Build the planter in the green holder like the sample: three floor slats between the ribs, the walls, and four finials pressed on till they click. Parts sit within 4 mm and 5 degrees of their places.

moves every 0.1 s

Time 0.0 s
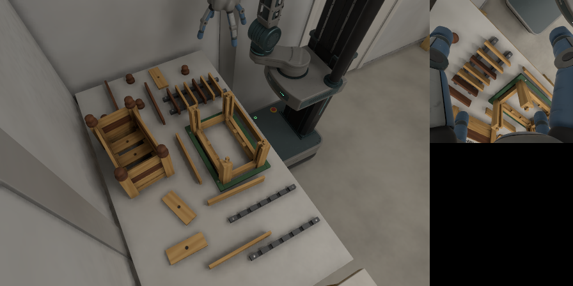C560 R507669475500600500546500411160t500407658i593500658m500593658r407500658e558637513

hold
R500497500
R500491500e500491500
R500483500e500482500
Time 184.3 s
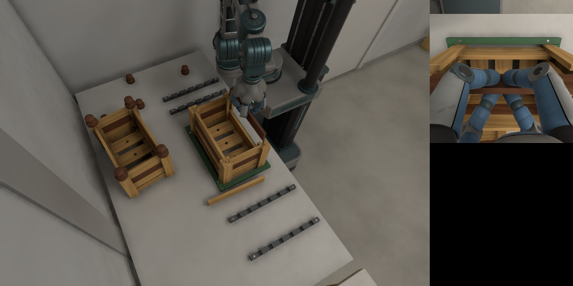C560 R528696398500600500471500404012t500484656i516500656m500515656r485500656e515619468

Ri467497476m499468477r534497476
Ri467497476m499468477r534497476
R500502500i467497476m499468477r534497476
R500506500i467497476m499468477r534497476
R500509500i467497476m499468477r534497476
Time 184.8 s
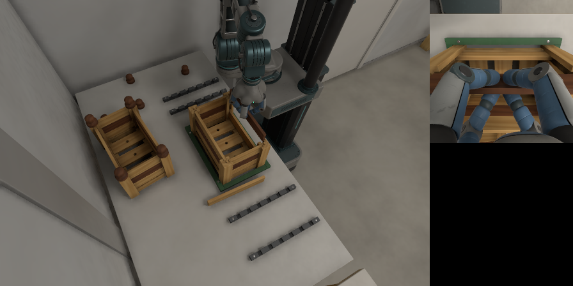C560 R528697398500600500471500404012t500484656i516500656m500515656r485500656e515619468

R500509500i467497476m499468477r534497476
R500507500i467497476m499468477r534497476
Ri467497476m499468477r534497476
Ri467497476m499468477r534497476
Ri467497476m499469477r534497476
Ri467497476m499469477r534497476
R499501500i467497476m499469477r534497476
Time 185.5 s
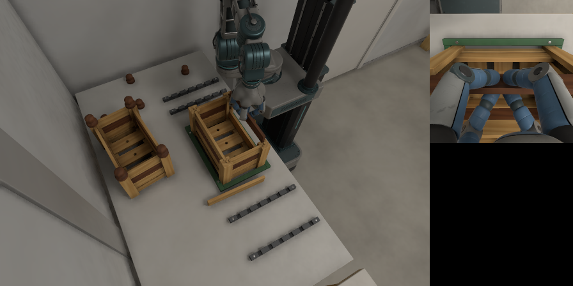C560 R528700398500600500471500404012t500484656i516500656m500515656r485500656e515619467

R499508501i467497476m499469477r534497476
R500516501i467497476m499469477r534497476
R500523500i467497476m499469477r534497476
R500527500i467497476m499469477r534497476
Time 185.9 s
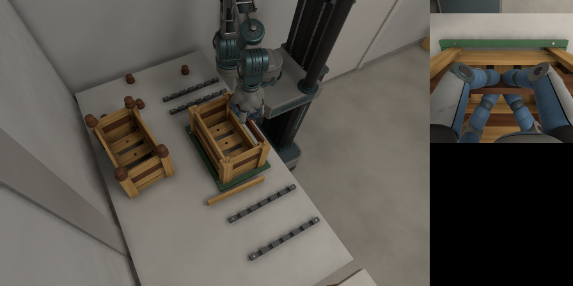C560 R528706398500600500471500404012t500484656i516500656m500515656r485500656e516619465

R500528500i467497476m499469477r534497476
R500526501i467497476m499469477r534497476
R500520501i467497476m499469477r534497476
R500513500t500518490i474497483m499476484r526497483e502504497
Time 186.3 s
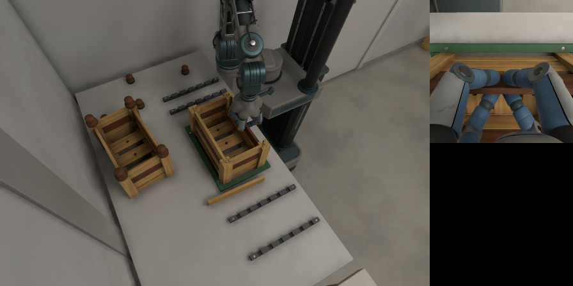C560 R527717398500600500471500404012t500484656i516500656m500515656r485500656e516619461

R500506500t500506497i491499495m500491495r509499495
R500502501t500499500i501500500m500501500r499500500
Rt500497500i503500500m500503500r497500500
Rt500495500i505500500m500505500r495500500
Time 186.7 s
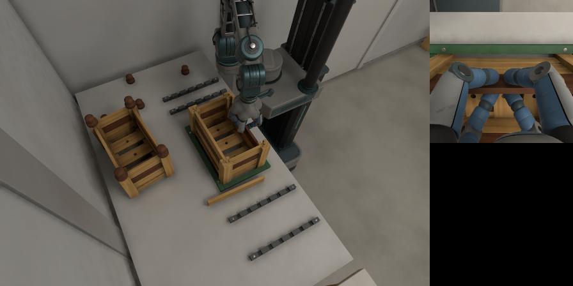C560 R528718398500600500471500404017t500481657i519500656m500517657r483500657e517620461

Rt500491500i509500500m500510500r489500500
Rt500490500i510500500m500511500r488500500
Rt500494501i506500501m500507501r493500501
Rt500499501i502500501m500502501
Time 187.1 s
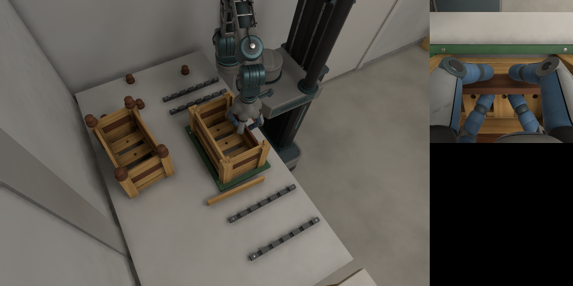C560 R528719398500600500471500404036t500472657i527500656m500527657r473500657e517620461

hold
Rr501500500
Ri499500500
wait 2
R500491500
R500481499500501500500t500498500i502500500m500502500r498500500
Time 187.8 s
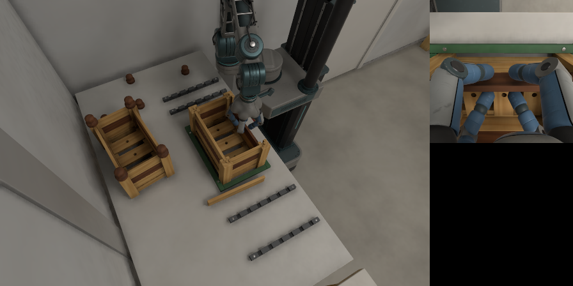C560 R528716398500600500471500404036t500473658i527500657m500527657r472500658e517620462

R498474491500507500500
R496470481501515500500m500502500
R494469467502525501500
R492471455502533502500
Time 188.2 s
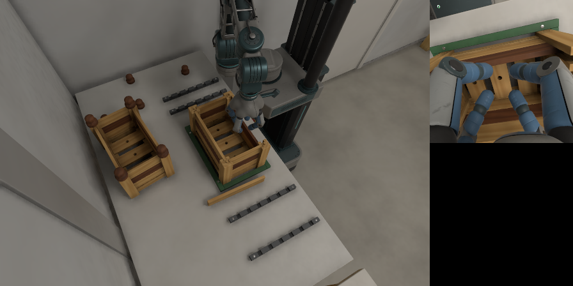C560 R526705390500600501451501413040t500471658i529500657m500529658r470500658e516620458

R492475449502537502500
R492480449502538502500
R491485449501539503500
R491489449501539503500
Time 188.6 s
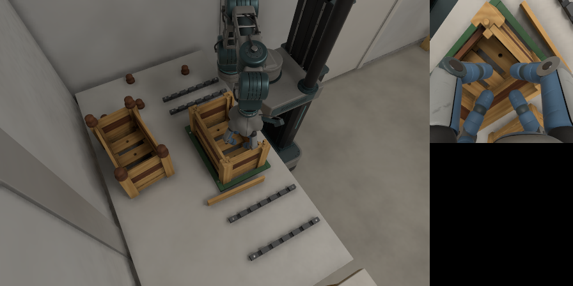C560 R522695366498600505409500458040t500471658i529500657m500529658r470500658e519624438

R491494448501539504500
R491500449501539504500
R493511450500538504500
R493523454500535505500
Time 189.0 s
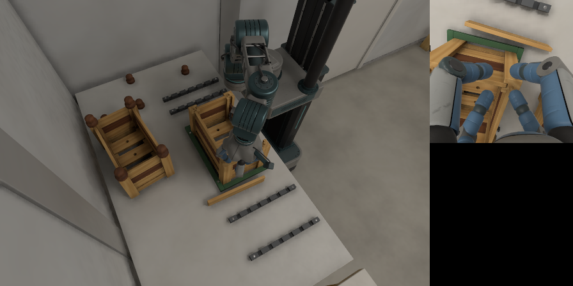C560 R518696345498600508401497512040t500471658i529500657m500529658r470500658e525631413

R494537466500526504500
R497547478500516503500
R496551491500508502500e490548490
R499550497499503501500
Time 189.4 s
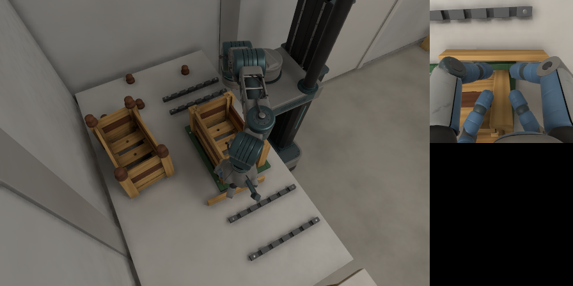C560 R517715337496599510406493533040t500471658i529500657m500529658r470500658e524646401

R501542499
R500529501
R500515500
R501506500
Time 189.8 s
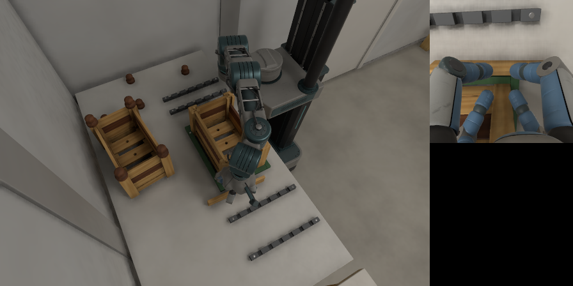C560 R517726337496599509406493533040t500471658i529500657m500529658r470500658e523659402

hold
hold
hold
R499507501
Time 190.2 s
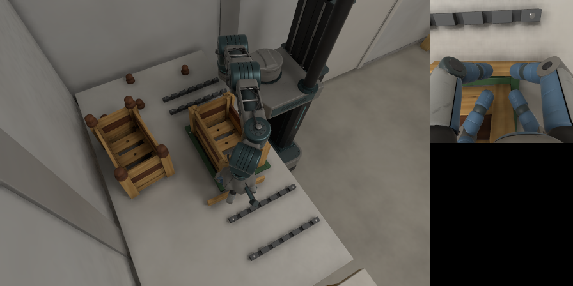C560 R517726337496600509406493533040t500471658i529500657m500529658r470500658e522659402

R499513502
R499517502
R500517500
R500517500
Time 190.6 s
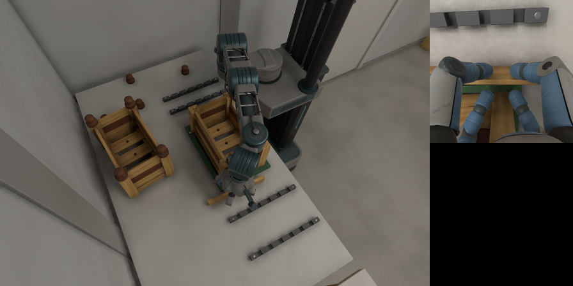C560 R517733338496599509406493533040t500471658i529500657m500529658r470500658e522665402

R500515500
R500508501
hold
R500500500
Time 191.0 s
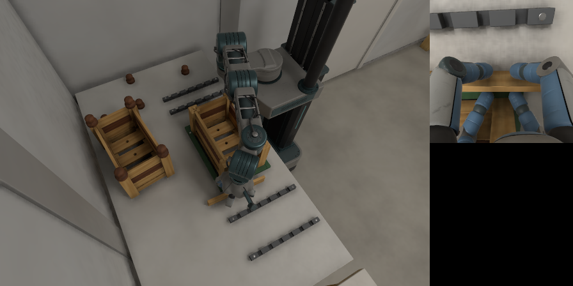C560 R517736338496600509406493533040t500471658i529500657m500529658r470500658e522669403

Rt500505500i495500500m500495500r506500500
hold
Rt500505500m500495500
Rt500506500i495500500m500495500r506500500
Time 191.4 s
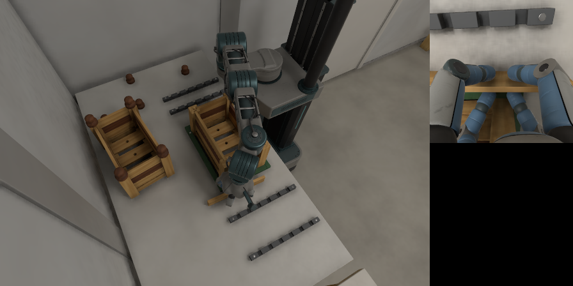C560 R517736338496600509406493533030t500476658i525500657m500525658r476500658e522669403

Rt500505500i495500500m500495500r506500500
Rt500506500i495500500m500495500r506500500
Rt500506500i495500500m500495500r506500500
Rt500503500i495500500m500495500r506500500
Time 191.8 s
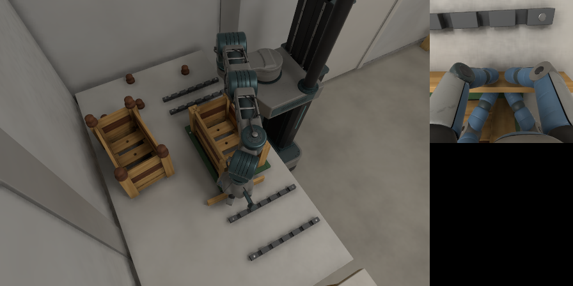C560 R517736338496600509406493533018t500482658i519500658m500519658r482500659e522669403

Rt500500499i495500500m500499500r500500499
Rt500507497i493500497m500492497r509500496
Rt500517491i480500488m500478487r523500486
Rt500524486i468500478m500466477r535500476
Rt500525484i466500475m500464474r538500473
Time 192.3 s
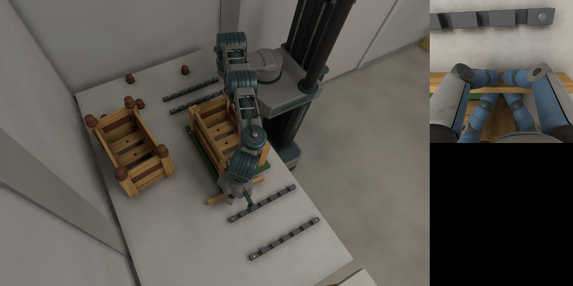C560 R517736338496600509406493533013t500484657i516500656m500517657r483500657e522669403

Rt500524485i467500476r537500474
Rr536500474
Ri468500477
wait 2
R500490500
R500479500
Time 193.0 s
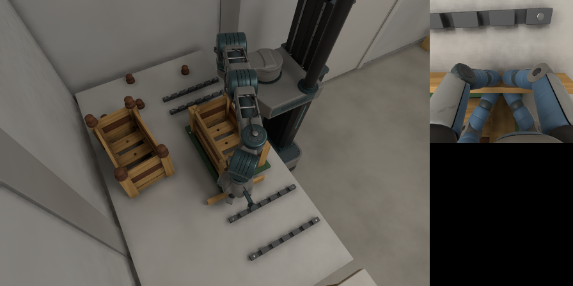C560 R517734338496600509406493533012t500485656i515500656m500516657r484500657e522668403

R500467500
R500458500
R500448500
R500444500
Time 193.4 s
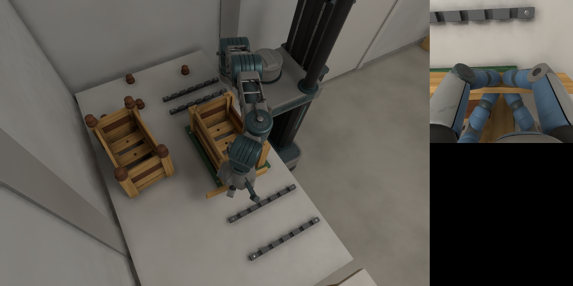C560 R517718338496600509406494533012t500485656i515500656m500516657r484500657e523652402

R501457501
R502477501
R500488501
R499489501
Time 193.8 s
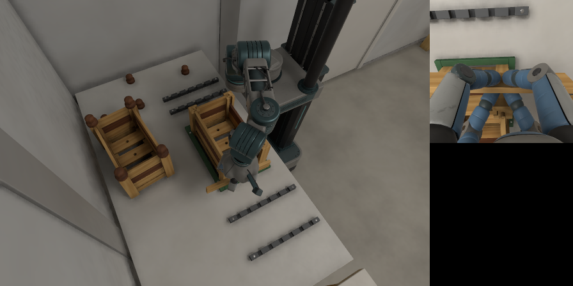C560 R517705338496600509406494533012t500485656i515500656m500516657r484500657e527639401

R500488501
R501489500
R501489500
R499490499500499501500e523490490
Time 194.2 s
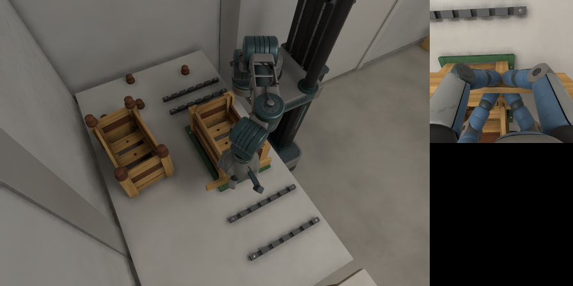C560 R517700338496600509406494533012t500485656i515500656m500516657r484500657e531634400

R500489500e532491488
R505485512500491500500t500523486m499466475e529485503
R509477529500479498500m499466475e517477526
R508476539500472498500m499466475e500475546
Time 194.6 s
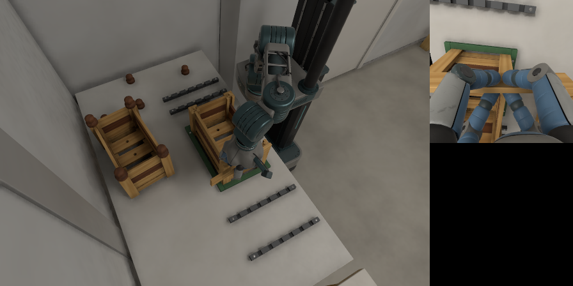C560 R519690344496600507401496514012t500485656i515500656m500516657r484500657e541628403

R508483539500470498500m499466475
R508489537500470497500m499466475
R510491541500467496500m498466475
R511492547500462496500m498466475
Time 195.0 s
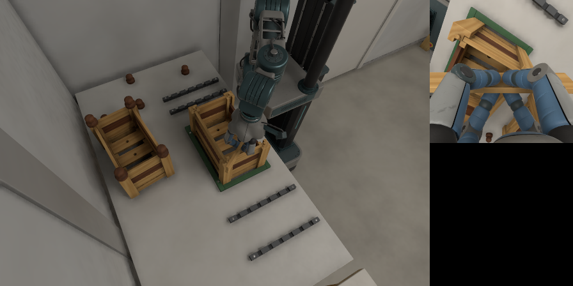C560 R523686361497600505406499467012t500485656i515500656m500516657r484500657e538620425

R511493549499460497500m498466475
R512496549499459497500m498466475
R512501549499459497500m498466475
R511505549500460497500m498466475
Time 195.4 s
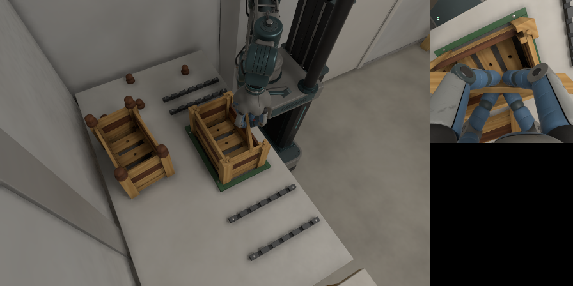C560 R527685379498600501435500424012t500485656i515500656m500516657r484500657e537619450

R509511542500465498500m498466475
R507517532500473498500m498466475
R504519519500484499500m498466475
R501518508m498466475
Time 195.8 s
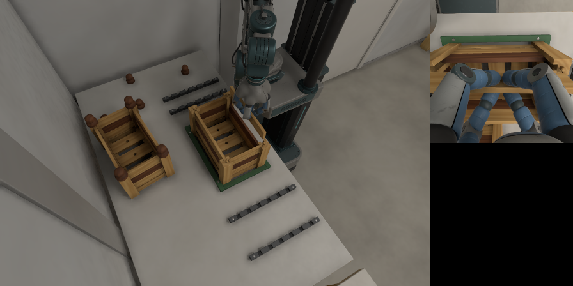C560 R530693393499600499470499405012t500485656i515500656m500516657r484500657e534623465

R500512501t499522487m498466475
R500505500t499522487i468499476m498466475
Rt499522487m498466475
Rm498466475
Rt499522487m498466475
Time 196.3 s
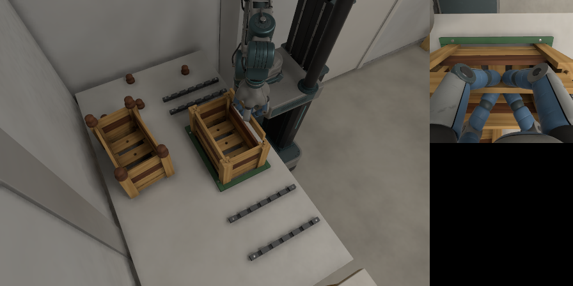C560 R530695393500600500470500405012t500485656i515500656m500516656r484500657e534623465

R500501500t499522487m498466475
R500505500500500501500t499522487m498466475
R501509500t499522487m498466475
R501510500t499522487m497466475
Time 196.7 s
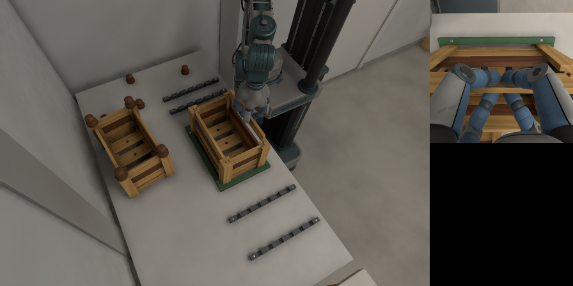C560 R530698393499600500470500405012t500485656i515500656m500516656r484500657e534623465

R500508500t499522487i468499477m497466475
Rt499522487m497466475r536499474
Rt499522487m497466475r536499474
Rt499522487m497466475r536499474
Rt499522487i468499477m497466475r536499474
R500500500t499522487i468499477m497466475r536499474
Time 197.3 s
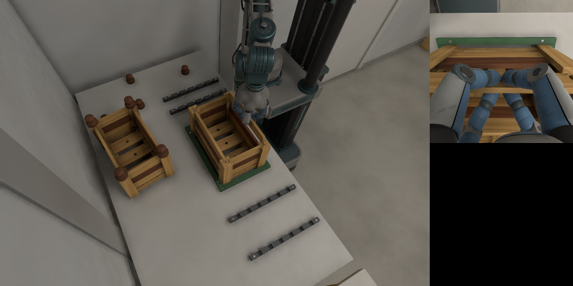C560 R530699393499600500470500405012t500485656i515500656m500516656r484500657e534623465

R500508500t499522487i468499477m497466475r536499474
R500518500t499522487i468499477m497466475r536499474
R500520500t499522487i468499477m497466475r536499474
R500517500t499519489i472499481m497470479r532499478
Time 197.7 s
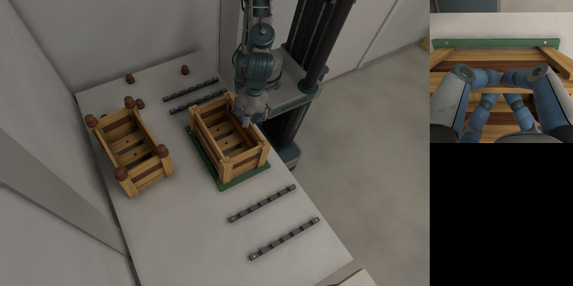C560 R530705393499600500470500405012t500485656i515500656m500516656r484500657e534622463

R500511500t500508496i487500493m499487493r514500493
Rt500499500i501500500m500501500r499500500
Rt500497500i503500500m500503500r497500500
Rt500496500i504500500m500504500r496500500
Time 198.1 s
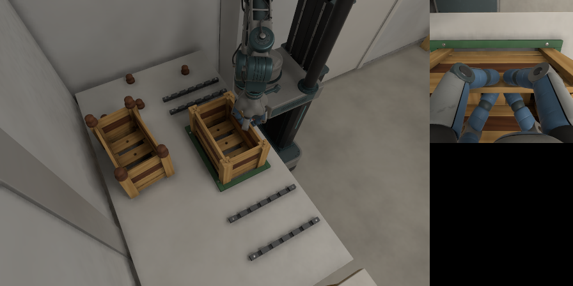C560 R530708393499600500470499405017t500483657i518500657m500518657r482500657e534622462

Rt500490500i510500500m500510500r490500500
R499500501t500489500i511500500m500511500r490500499
Rt500492501i508500501m500507501r493500500
Rt500498500i503500500m500502500r498500500
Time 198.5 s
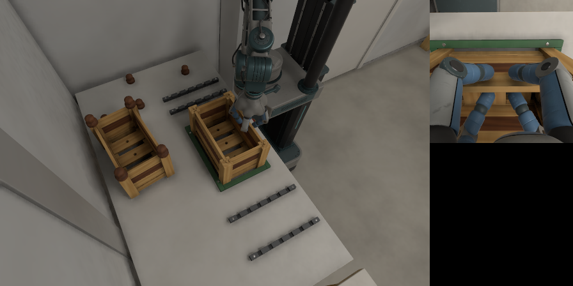C560 R530708393499600500470499405036t500473657i527500657m500527657r473500657e534622463

Rt500501500i500500501
Rt500501500m500499500
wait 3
R500490500
R499481500t500495500i505500500m500505500r495500500
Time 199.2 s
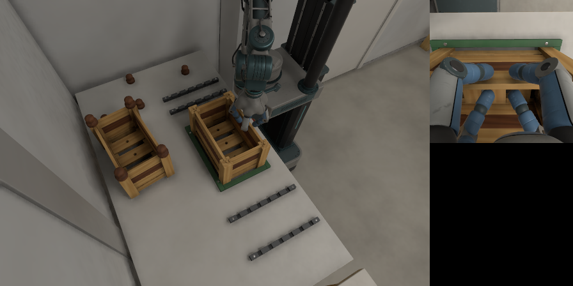C560 R530705393499600500470499405037t500472657i528500658m500528657r472500657e534622463

R491476504
R481476508
R465479515
R452483521
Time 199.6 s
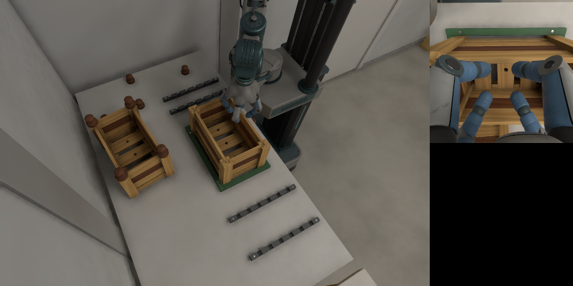C560 R519695398499600500470499405046t500467657i533500658m500532657r468500657e533623468

R444487524
R442490525
R442492525
R441494525
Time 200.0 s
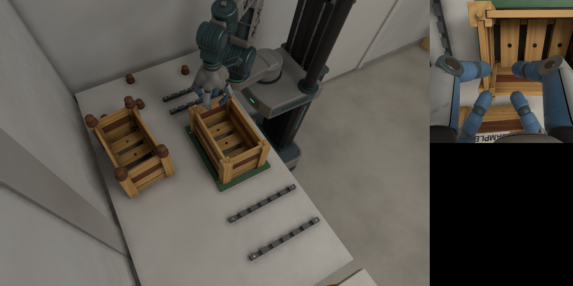C560 R494691408500600500470499405046t500467657i533500658m500533657r467500657e531622471

R441496526
R441499526
R440501525
R440502525
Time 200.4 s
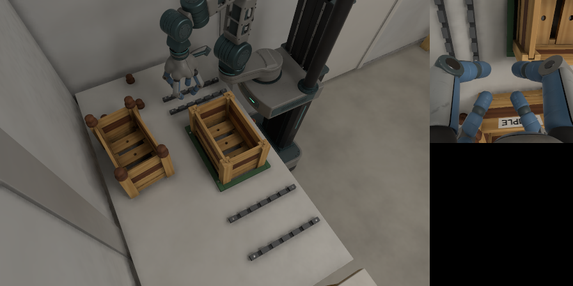C560 R469690419500600500470500405046t500467657i533500658m500533657r467500657e524619468

R440505525500500500500
R441507525
R441511525
R442514524
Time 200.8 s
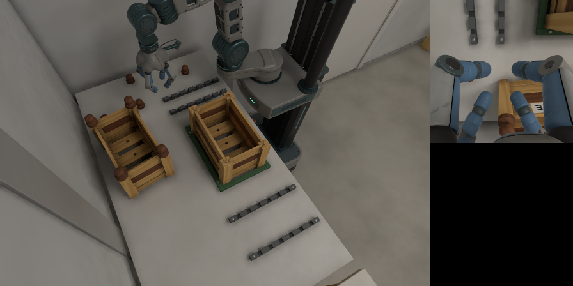C560 R447693428501600500470500405046t500467657i533500658m500533657r467500657e508619464

R443519524
R445525523
R451535520
R459544516
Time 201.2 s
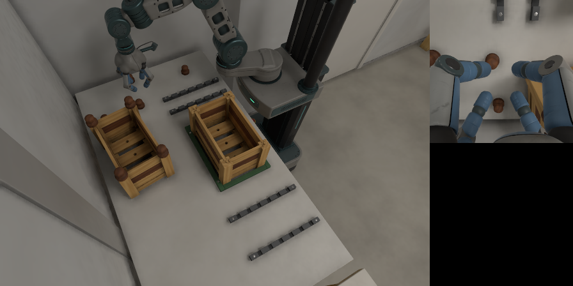C560 R422706438501600500470500405046t500467657i533500658m500533657r467500657e490624463

R473551510
R487552505
R496543501
R499530499
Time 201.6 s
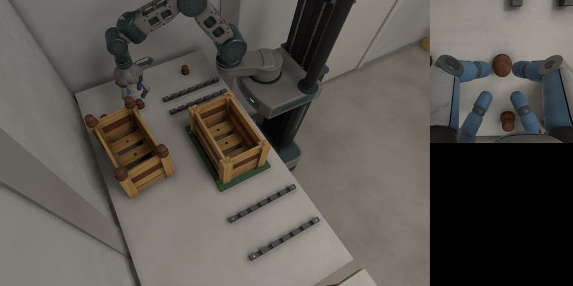C560 R417723441501600500470500405046t500467657i533500658m500533657r467500657e479630461

R501516498
hold
hold
R500500500
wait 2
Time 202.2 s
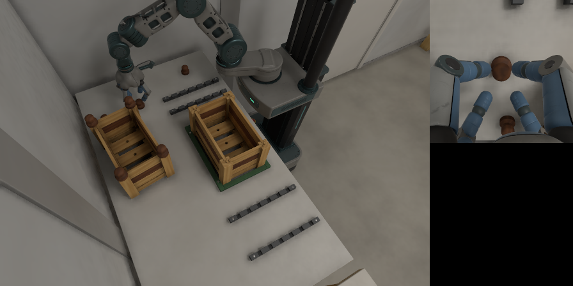C560 R417727440500600500470500405046t500467657i533500658m500533657r467500657e478631461

R501508500
R501515500
R500519500
R500519500
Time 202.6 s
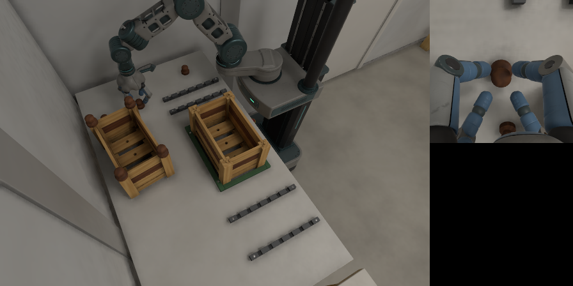C560 R417733440500600500470500405046t500467657i533500658m500533657r467500657e477632460

R501518500
R500515500
R500508500
hold
